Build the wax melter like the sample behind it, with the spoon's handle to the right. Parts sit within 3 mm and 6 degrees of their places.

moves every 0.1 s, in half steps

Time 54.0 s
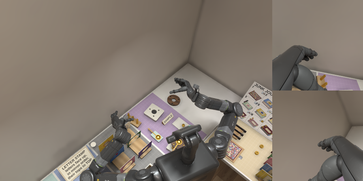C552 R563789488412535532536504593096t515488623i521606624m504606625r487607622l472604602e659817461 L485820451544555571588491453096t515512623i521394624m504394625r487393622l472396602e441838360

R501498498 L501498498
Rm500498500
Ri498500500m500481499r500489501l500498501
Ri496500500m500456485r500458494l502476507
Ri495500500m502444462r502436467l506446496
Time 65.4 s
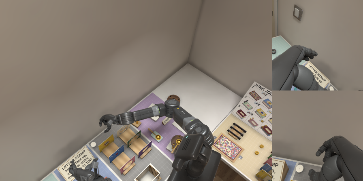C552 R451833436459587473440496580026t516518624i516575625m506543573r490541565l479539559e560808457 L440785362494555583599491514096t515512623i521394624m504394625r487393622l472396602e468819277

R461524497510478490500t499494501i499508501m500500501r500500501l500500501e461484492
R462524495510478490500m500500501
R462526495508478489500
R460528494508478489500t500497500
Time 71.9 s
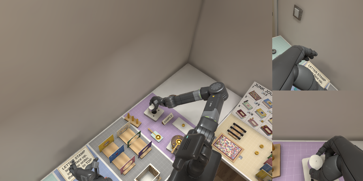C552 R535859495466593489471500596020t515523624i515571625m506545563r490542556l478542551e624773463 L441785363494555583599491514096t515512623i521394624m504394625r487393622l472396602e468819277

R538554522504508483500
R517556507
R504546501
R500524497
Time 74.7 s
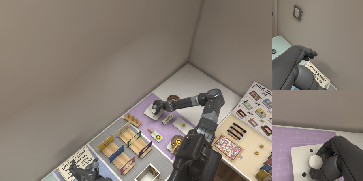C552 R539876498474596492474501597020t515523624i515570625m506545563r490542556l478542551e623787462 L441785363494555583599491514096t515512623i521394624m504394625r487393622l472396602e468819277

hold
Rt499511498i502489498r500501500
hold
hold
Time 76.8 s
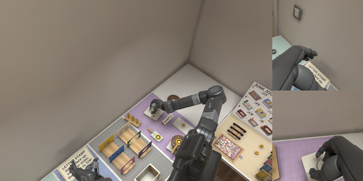C552 R532862490460591496487499599021t515522624i515572625m506543574r490541566l479539560e623781463 L441785363494555583599491514096t515512623i521394624m504394625r487393622l472396602e468819277

R452476446499524529500t500501500i500497500m500501500r500499500l501500500
R452476446498524528500t500503500m500500501l501500500
R452476444498522528500t500502501i500497501m500500501r500500501
R451476445500522527500t500503500i500497500r500501500
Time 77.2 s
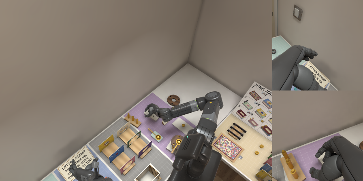C552 R521857479442581503504499600016t515525624i515568626m506544574r490540566l479539560e622792461 L441785363494555583599491514096t515512623i521394624m504394625r487393622l472396602e468819277

R453488452501520526500t500500501i500498500
R454502458499518522500t500501500
R464522475500510514500e473566479
R477534491
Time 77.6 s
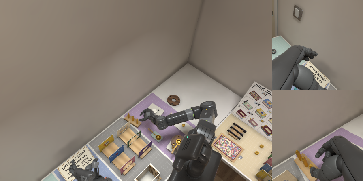C552 R512859473433573510515500599014t515526624i515567626m506544574r490541566l479539560e617809456 L441785362494555583599491514096t515512623i521394624m504394625r487393622l472396602e468819277

R488524499500500500500
hold
R500500500
hold
R500502500
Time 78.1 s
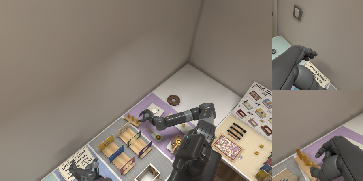C552 R511861473433573509515501599014t515527624i515567626m506544574r490541566l479539560e616812455 L441785363494555583599491514096t515512623i521394624m504394625r487393622l472396602e468819277

R494520501502500501500
R487540501
R486544500
R487536501t500502500i500497500
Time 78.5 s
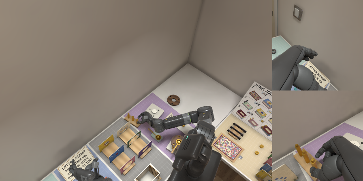C552 R509869473432573510515500599014t515527624i515567626m506544574r490541566l479539560e614817452 L441785363494555583599491514096t515512623i521394624m504394625r487393622l472396602e468819277

R491522499t500505500i500495500
R496510499i500494500
Rt500505500i500494500
Rt500504500i501494500
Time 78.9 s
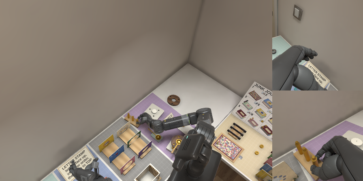C552 R508872473432573510515500599005t515532624i516561626m506544574r490541566l479539560e613819451 L441785362494555583599491514096t515512623i521394624m504394625r487393622l472396602e468819277

Rt500504500i501494500
Rt500501499i500497499
Rt500506498i500493497m500500499r500500499l500500499
Rt501511496i502489495m500500497r500500497l500500497
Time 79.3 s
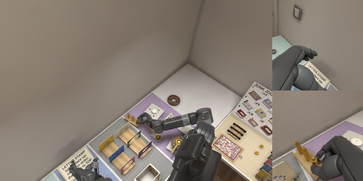C552 R508872473432573510515500599004t515532624i516558625m506544574r490541566l479539559e613819451 L441785363494555583599491514096t515512623i521394624m504394625r487393622l472396602e468819277

R500496500t501514496i502488496
R502474501m500500497r500500497
R504448505m500500497r500500497l501500498
R523446526500506500500t502512496i502488496m500500497l501501498e517452524
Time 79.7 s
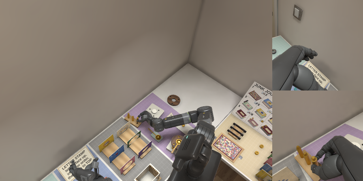C552 R509865474432573510515500599002t515533624i516558625m506544570r490540562l479539556e614817452 L440785363494555583599491514096t515512623i521394624m504394625r487393622l472396602e468819277

R543460553500510500500m500500497r500500497l501501498e527438527
R559476572500514500500m500500497r500500497l500500498e535436523
R566486576497516500500e535436520
R566488579497516500500m500500497r500501497l500500498e529434518
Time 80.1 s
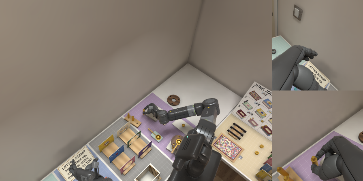C552 R521861490434573516525501597002t515533624i516558626m506544567r490540559l479540554e620804457 L441785363494555583599491514096t515512623i521394624m504394625r487393622l472396602e468819277

R564488580500516500500e523434516
R554500565500514500500
R543512550500510500500m500501497r499501499l500501499
R526526529500506500500
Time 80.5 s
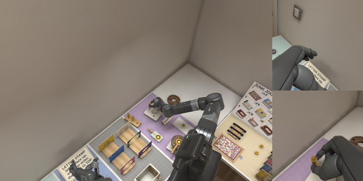C552 R532862504435573522534502594003t515534624i516558626m506545564r490542557l479541552e624793460 L441785363494555583599491514096t515512623i521394624m504394625r487393622l472396602e468819277

R510534510
R501526498r500501499l500501499
hold
hold
